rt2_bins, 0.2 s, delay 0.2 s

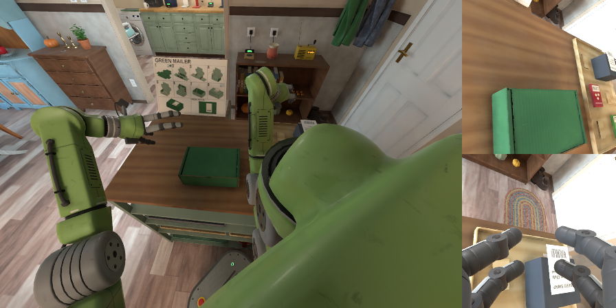R 353 -634 1124, 7 -83 -56, -65 -46 60, 30, tips 18 -23 146, 18 23 147, -18 23 147, -18 -23 147. L 549 -190 1109, -2 -82 -57, -67 -41 62, 126, tips 19 94 133, 18 -94 133, -18 -94 134, -18 94 134. Base. Head -45 50. Camera 88 -56 1480, 45 -45 -77, -71 -71 0

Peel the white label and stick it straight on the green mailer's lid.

0 128 128 128 128 128 128 194 128 128 128 128 128 128 128 128 128 128 128 128 128 128 128 128 128 128 0 128 128 128 128 128 128 128 128 128 128 128 128 128 128 128 128 128
